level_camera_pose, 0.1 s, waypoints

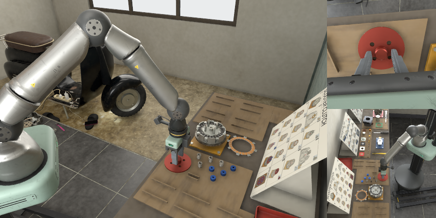R 34 691 694, 0 100 0, 48 0 87, 40. Base. Camera 1506, -2 56 83, 100 3 0
R509673423500600500548500587040 B500500500

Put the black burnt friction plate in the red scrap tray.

R509664425500600500548500588080
